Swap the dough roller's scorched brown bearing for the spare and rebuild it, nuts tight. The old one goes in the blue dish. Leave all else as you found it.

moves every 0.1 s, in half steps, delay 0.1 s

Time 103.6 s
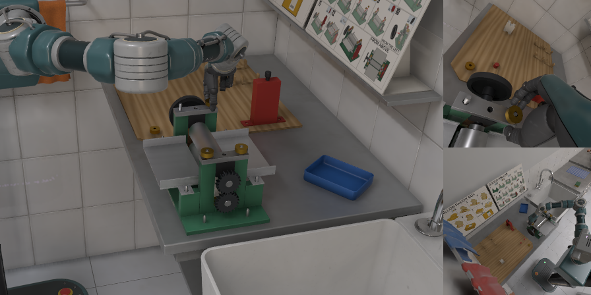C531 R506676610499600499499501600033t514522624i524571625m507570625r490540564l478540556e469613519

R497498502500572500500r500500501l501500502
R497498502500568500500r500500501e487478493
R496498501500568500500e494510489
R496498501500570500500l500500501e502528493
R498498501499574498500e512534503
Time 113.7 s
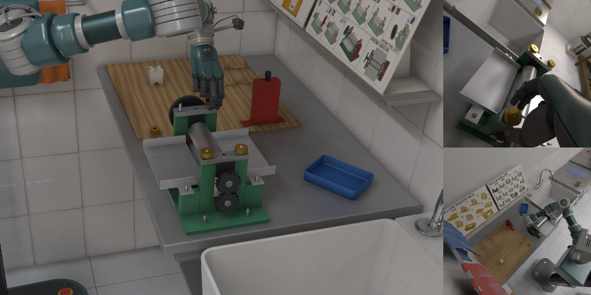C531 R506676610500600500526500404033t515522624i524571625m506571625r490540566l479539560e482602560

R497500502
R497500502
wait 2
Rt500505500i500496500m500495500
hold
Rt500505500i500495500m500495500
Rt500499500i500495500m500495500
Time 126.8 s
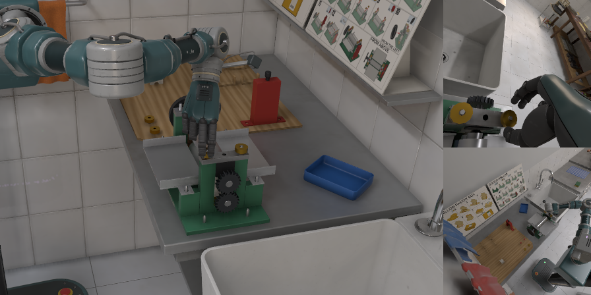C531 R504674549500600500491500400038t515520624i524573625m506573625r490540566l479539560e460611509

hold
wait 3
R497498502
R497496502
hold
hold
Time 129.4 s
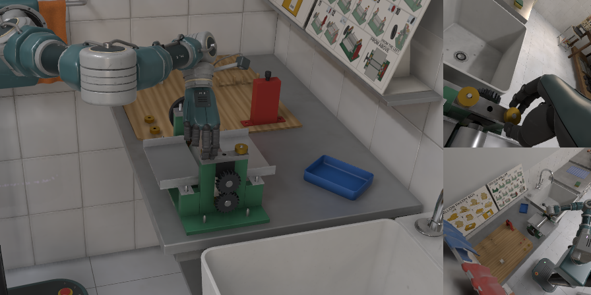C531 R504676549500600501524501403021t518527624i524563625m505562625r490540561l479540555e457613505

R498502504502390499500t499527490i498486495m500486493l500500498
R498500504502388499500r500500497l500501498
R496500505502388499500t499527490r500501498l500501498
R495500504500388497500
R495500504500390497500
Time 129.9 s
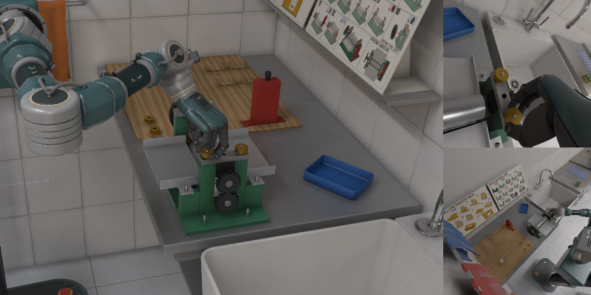C531 R504676549499600501594501465019t516528624i525562625m505562625r491540558l479541552e435628490

R495500504502394499500t500526491r499501499l500501499e424528480
R497500502503398500500
R497500502503402500500
R497500502503402500500r500501499
R497500502502402499500
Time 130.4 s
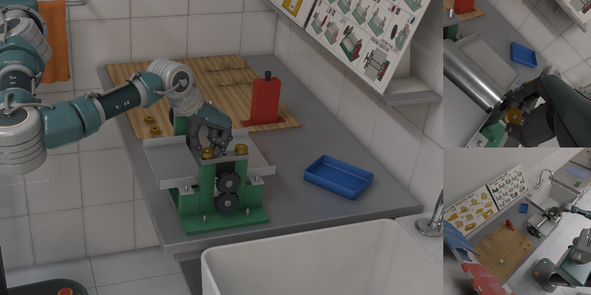C531 R504676549499600500585501553019t514528624i525562625m505563625r490542557l478542551e420636486

R497500500502400499500
R497500500502396499500
R498500501500392500500
R498500501500390500500
R498500501500388503500
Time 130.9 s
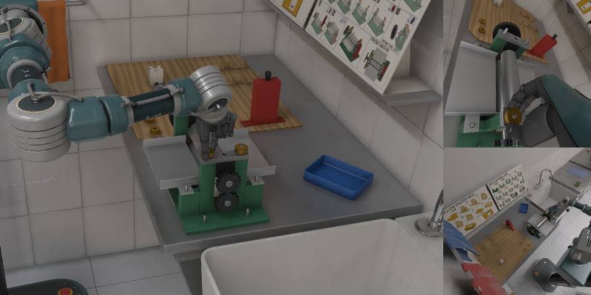C531 R504676550500600500510500600019t514528624i525562625m505563625r490542556l478542551e430631489

R498500501498388501500e592458550
R498500501500388500500
R497498500500388500500t503526491i496486495r500501499
R497500500498386501500e573474558
R498500501497386500500e567466560
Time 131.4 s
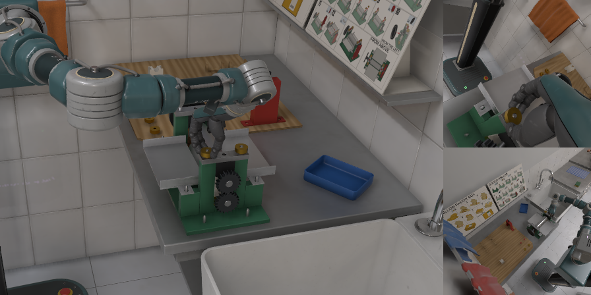C531 R503676550500600500423500563020t515528624i524562625m505563625r490543556l478542551e452622500

R498498501497386500500
R497498500497388500500
R498500501498414501500
R498500501498456501500e512490516
Rt499526491
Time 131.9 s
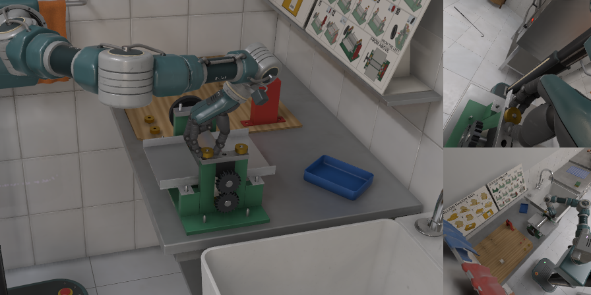C531 R503676550500600500402500482020t516527624i523563625m505562625r490543556l478542551e463617511

hold
Rt499525491m500486494
R498500501499502498500t500512497i499493498m501493498
R498500501499506498500t501500500i500501500m501500500
R498502501499514498500t501499500m500501500
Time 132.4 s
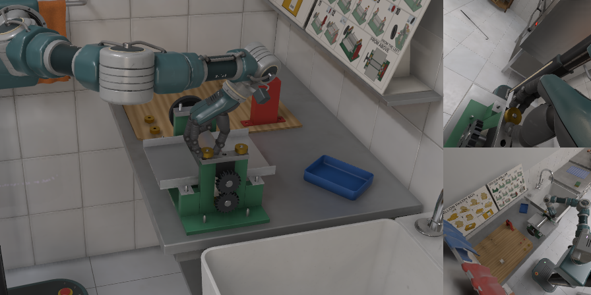C531 R503676550500600500402500481021t516527624i524563625m505563625r490543556l478542551e464615512

R498502501500524500500t501498500i500501500m499501500
R498502501500552500500t500498500i499501500m499501500
R498500501499584498500t500497500i499503500m500503500
R497498500499606498500t500497500i499506499m501506499r500499502l500499501e461512459
R496498501500614500500t499498500i500506499r500498506l500498505
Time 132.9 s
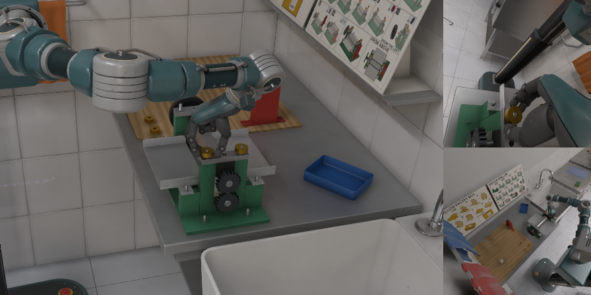C531 R504676550500600499403501526028t516524624i523567626m505566626r490543556l478542551e461618509

R496498501500614500500i501503500m501503500r500499505l500499504
R497498502500614500500t499500500r500499503l500499503
R498498501500614500500r500498504l501498503
R497498502502614499500i500499500
R496498501500614497500l501499503
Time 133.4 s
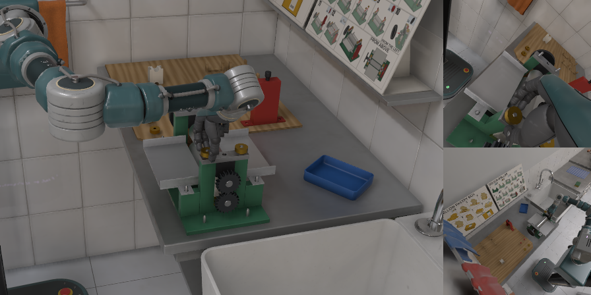C531 R504677549498600499471500596033t515522624i524571625m506571625r490540563l478539557e444624495

R496498501499614498500r500500502
R498498501499610498500e420546476
R500498503500604497500r500501501l500501501
R498498504500600497500r500501501
R496500501499596498500
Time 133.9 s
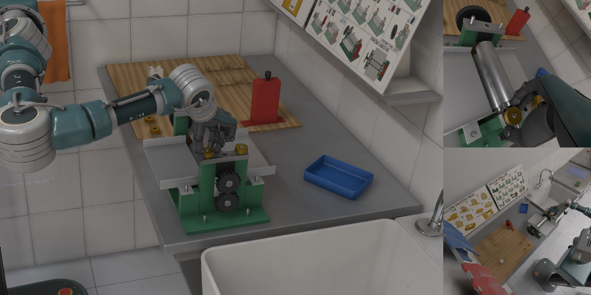C531 R504677549499600500562501578033t515522624i524571625m506571625r490540565l479539559e423635487

R497498502500596500500
R497498502500596500500e503500500
R498498501500598500500
R500498503499602498500
R500500503498606501500
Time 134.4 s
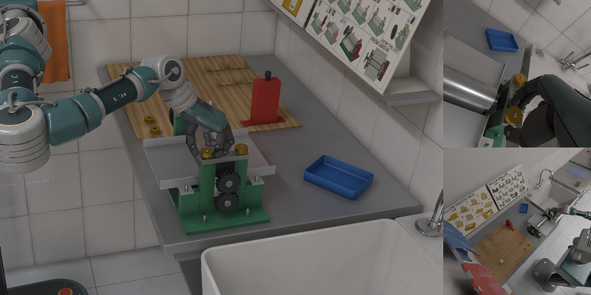C531 R504676549499600501600500504033t515522624i524571625m506571625r490540566l479539559e421635486

R498500501498610501500
R498500501498612501500
R498500501497614502500
R496500501497614502500e602454565
R496498501497616502500
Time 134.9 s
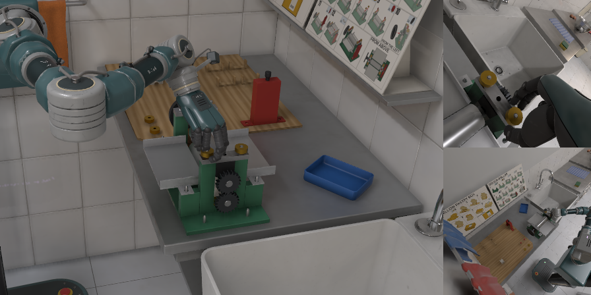C531 R504677549501600502559501419033t515522624i524571625m506571625r490540566l479539559e445625495

R496496501497616502500e572466560
R496498501498592504500e550468548
R496496501497548502500
hold
hold
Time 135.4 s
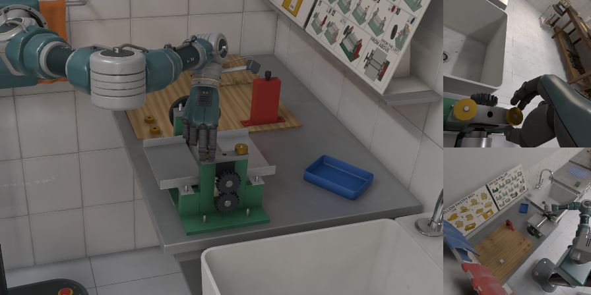C531 R504676549501600500492500400033t515522624i524571625m506571625r490540566l479539559e460616508

R497500502501500502500
hold
hold
hold
Rt500502500i500497500m500497500
Rt500505500i500495500m500495500
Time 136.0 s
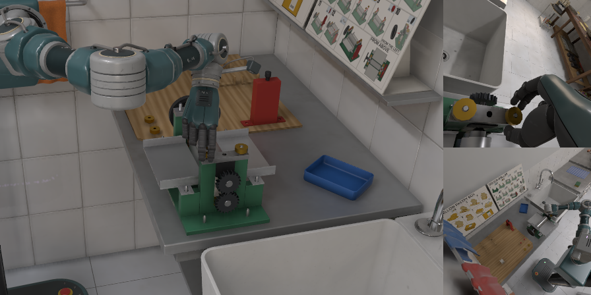C531 R504676550501600500492500400033t515522624i524571625m506570625r490540566l479539559e460616508

R497498500i500495500m500495500
Rt500504500i500495500m500495500
Rt500499500i500495500m500495500
Ri500495500m500495500
Rt501511498i499496499m500496498r500500499l500500499
Rt502523494i498492497m500493496r500500497l500500497
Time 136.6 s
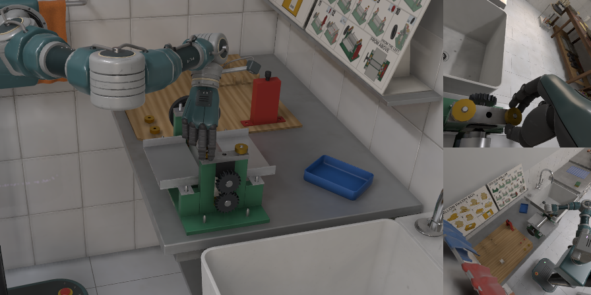C531 R504676549501600500492500400024t515524625i524564626m506563626r490540566l479539559e460616508

R498500504500496500500t503531489i498488495m500489494l501500497
R497500502500474500500r500500497
R497500500500446500500t503528490i498485495m499486495r500500497l501501498
R497498500502416499500m499486494l500500498
R498500501502398499500r500500497l500500498
